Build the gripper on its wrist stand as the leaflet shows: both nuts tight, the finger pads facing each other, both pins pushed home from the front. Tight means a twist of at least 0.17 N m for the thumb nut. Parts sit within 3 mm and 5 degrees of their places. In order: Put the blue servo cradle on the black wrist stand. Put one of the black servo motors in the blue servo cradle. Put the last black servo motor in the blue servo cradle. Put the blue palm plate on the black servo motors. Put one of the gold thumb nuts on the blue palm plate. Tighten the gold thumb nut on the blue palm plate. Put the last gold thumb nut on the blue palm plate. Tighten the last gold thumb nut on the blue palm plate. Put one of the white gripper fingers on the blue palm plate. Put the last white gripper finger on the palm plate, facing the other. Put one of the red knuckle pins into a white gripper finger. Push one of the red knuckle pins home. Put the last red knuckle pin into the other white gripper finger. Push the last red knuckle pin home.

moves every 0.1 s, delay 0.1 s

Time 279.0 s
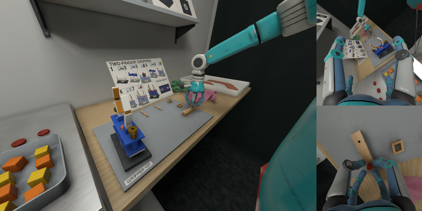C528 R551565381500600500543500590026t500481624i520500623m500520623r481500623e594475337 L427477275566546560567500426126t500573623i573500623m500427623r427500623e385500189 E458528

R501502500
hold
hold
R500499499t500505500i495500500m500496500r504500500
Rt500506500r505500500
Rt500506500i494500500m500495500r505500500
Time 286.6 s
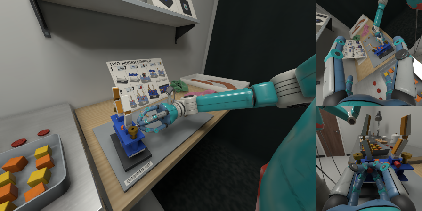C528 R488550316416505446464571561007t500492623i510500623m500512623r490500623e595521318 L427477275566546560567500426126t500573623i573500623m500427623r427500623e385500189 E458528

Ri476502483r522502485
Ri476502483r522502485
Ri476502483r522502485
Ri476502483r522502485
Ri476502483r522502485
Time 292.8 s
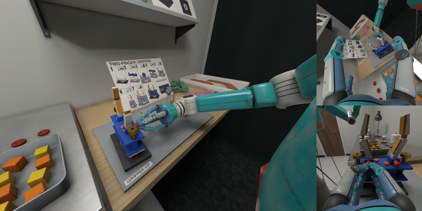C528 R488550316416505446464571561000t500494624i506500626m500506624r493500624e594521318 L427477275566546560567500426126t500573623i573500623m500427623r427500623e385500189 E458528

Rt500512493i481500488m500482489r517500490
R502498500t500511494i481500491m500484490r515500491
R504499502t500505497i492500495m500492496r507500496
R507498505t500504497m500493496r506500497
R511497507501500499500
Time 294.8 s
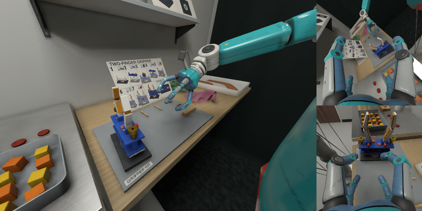C528 R510535332431557456495557582070t500458623i541500623m500542623r459500623e609479327 L427477275566546560567500426126t500573623i573500623m500427623r427500623e385500189 E458528

hold
hold
hold
hold
hold
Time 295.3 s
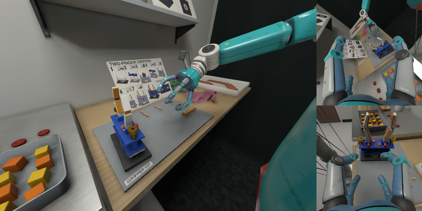C528 R510535332431557456495557582070t500458623i542500624m500542623r459500623e609479327 L427477275566546560567500426126t500573623i573500623m500427623r427500623e385500189 E458528

hold
hold
hold
hold
hold
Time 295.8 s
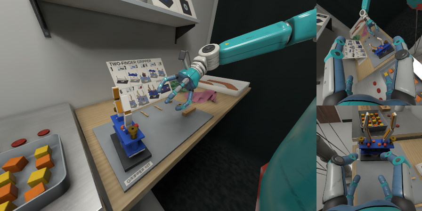C528 R510535332431557456495557582070t500458623i542500624m500542623r459500623e609479327 L427477275566546560567500426126t500573623i573500623m500427623r427500623e385500189 E458528

done
